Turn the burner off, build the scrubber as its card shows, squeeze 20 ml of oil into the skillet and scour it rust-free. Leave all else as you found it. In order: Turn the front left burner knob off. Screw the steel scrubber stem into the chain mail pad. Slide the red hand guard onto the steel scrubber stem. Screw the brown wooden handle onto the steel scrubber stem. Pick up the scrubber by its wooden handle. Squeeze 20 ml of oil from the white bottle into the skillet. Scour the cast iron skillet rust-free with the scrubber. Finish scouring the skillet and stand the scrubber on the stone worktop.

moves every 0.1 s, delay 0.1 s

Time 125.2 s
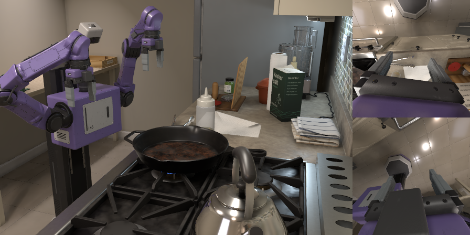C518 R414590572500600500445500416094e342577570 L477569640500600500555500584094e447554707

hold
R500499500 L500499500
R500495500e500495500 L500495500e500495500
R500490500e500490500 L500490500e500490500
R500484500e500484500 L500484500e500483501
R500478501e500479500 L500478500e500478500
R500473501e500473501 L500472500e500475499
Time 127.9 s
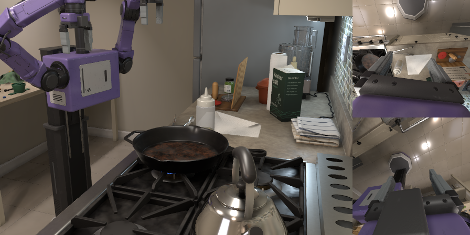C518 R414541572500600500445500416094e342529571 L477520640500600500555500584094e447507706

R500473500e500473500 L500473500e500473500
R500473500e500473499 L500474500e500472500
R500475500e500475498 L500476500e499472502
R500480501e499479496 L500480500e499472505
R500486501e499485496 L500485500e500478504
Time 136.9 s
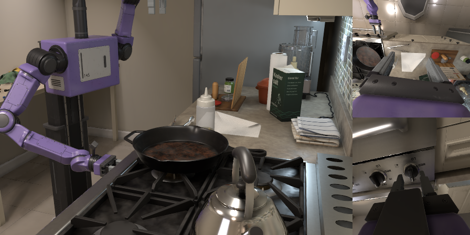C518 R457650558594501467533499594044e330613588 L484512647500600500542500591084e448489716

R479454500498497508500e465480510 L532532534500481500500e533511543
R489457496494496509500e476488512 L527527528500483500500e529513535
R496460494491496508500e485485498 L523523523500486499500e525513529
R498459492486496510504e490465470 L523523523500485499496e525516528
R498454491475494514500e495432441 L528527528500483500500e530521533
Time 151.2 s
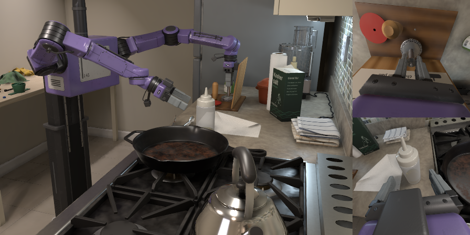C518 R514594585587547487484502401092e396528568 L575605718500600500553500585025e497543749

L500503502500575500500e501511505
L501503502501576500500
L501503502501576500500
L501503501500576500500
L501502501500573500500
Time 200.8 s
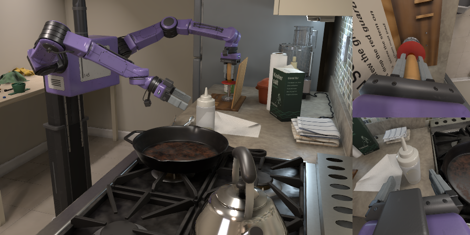C518 R514594585587547487484501401092e396528568 L575595718500600500428500570030e495530742

L500501500500573501500
L500501500500573501500
L500501500500573500500
L499501500500574500500e502510508
L499501499500574500500
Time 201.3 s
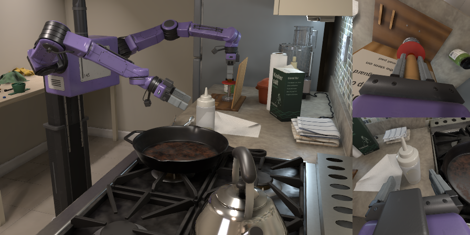C518 R514594585587547487484501401092e396528568 L575595718500600500523500597030e496534745

L500501500500573500500
L500501500500573500500
L500501500500573500500
L500501500500573500500e502511505
L500501500500573500500
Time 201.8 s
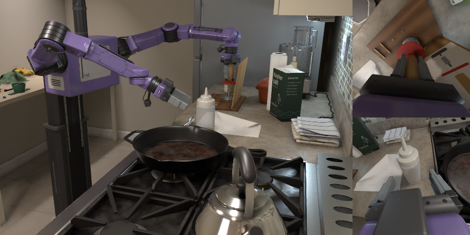C518 R514594585587547487484501401092e396528568 L575595718500600500596500529030e496538747

L500501500500573500500
L500501501500574500500
L500501501500574500500
L500501500500573500500e503510502
L500501500500573500500
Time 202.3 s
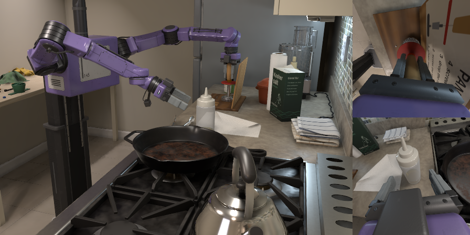C518 R514594585587547487484501401092e396528568 L575595718500600500573500432030e497541749

L500501500500573501500
L500501500500573501500
L500500500500571500500
L500499500500558500500
L500498500500541500511
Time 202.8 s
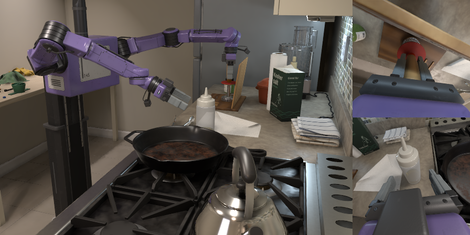C518 R514594585587547487484501401092e396528568 L575595718500600500480500402030e497544749

L500498500500516500500
L500498500500493500500
L500498500500467500500e499500500
L500499500500447500500
L500500500500435500500
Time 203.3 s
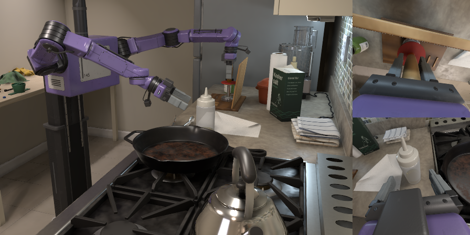C518 R514594585587547487484501401092e396528568 L575594718500600500476500403041e497544749

L500500500500429500500
L499500500500428500500
L499499500500427500500e499494499
L499499500500427500500
L500500500500427500500
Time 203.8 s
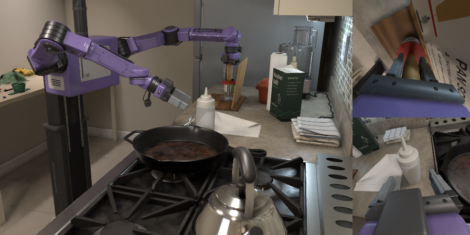C518 R514594585587547487484501401092e396528568 L575594718500600500569500427041e497542749

L500500500500427500500
L500500500500427500500
L500499500500427500500e499493497
L500499500500427500500
L500499500500428500500
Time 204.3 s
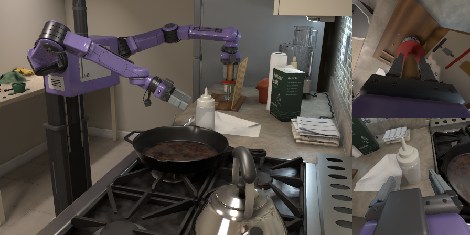C518 R514594585587547487484501401092e396528568 L575594718500600500597500522041e496539748

L500500500500428500500
L500500500500428501500e499492494
L499500500500427501500
L499500500500427500500
L500500500501427500500e499493494
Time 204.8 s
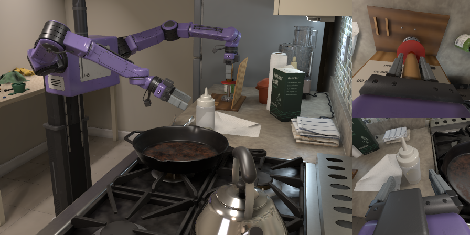C518 R514594585587547487484501401092e396528568 L575594718500600500531500595041e496535746

L500500500500427500500
L500499500500430500500
L500499500500442500500
L500499500500459500460
L500500500500476500500
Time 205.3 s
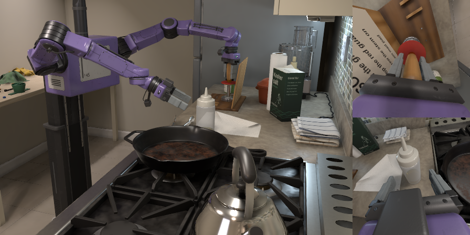C518 R514594585587547487484501401092e396528568 L575594718500600500440500580041e495532743

L500500500
hold
hold
hold
L499500500500502500500
L499503500500510500500
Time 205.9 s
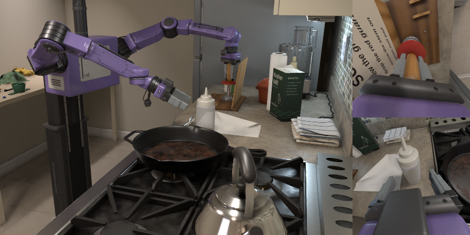C518 R514594585587547487484501401092e396528568 L575594718500600500429500571030e495531742

L499506500500521500500
L500508500500537500500
L500511501500550500500
L501514501500559501500
L501515501501562501500
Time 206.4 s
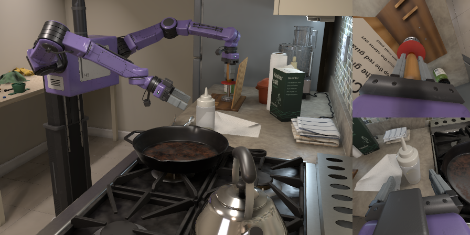C518 R513593585587547487484502401092e396528568 L575595717501600499465501594031e495532743

L501515501501563501500
L501515502501564500500
L501516502500564500500
L502516502500564500500
L502517502501564501500
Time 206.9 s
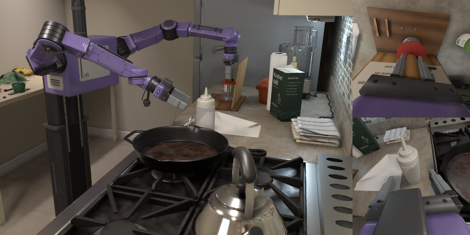C518 R513593585587547487484502401092e396528568 L574595717500600499550500586030e496535745

L502518502500563501500
L502518502500559501500
L502517502500553500500
L502517502500549500500
L502518502500547501500
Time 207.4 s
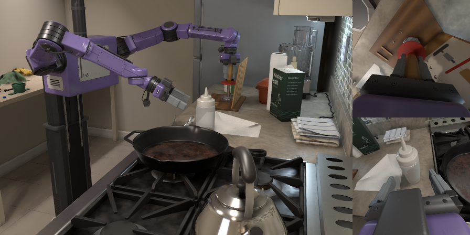C518 R513593585587547487484502401092e396528568 L574595717500600500598500521030e496537746

L503518502500547501500
L503518502500547501500
L503518502500547500500
L503518502500547500500
L503518502500546500500
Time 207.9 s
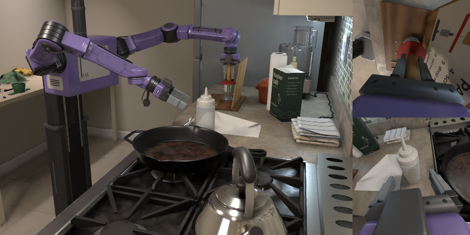C518 R513593585587547487484502401092e396528568 L574595717500600500590500457030e497539747

L503518502500546501500
L503518502500546501500
L503518502500547501500
L503518502500547500500
L503518502500546500500
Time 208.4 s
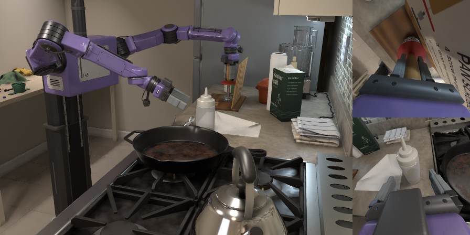C518 R513593585587547487484502401092e396528568 L574595717500600500546500411030e497540747

L505504501500488501500
hold
hold
L502504501
hold
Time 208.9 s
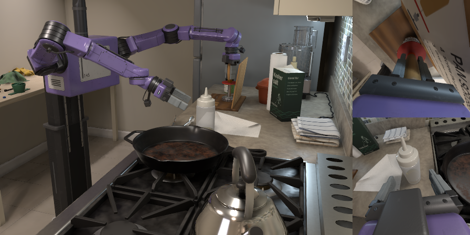C518 R514594585587547487484501401092e396528568 L575595717500600500548500413030e497539747

hold
hold
R509508500
R518515500500500501500
R529522499499500501500
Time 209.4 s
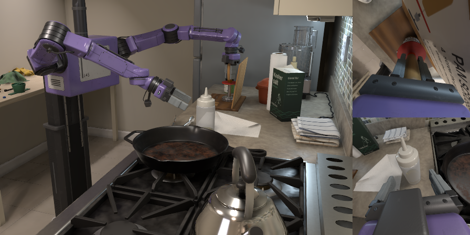C518 R515594585587547487484502401092e397528568 L575595717500600500549500413030e497539747

R536525498499500501496
R539526497499500501500
R538524496
R533520496
R527516497
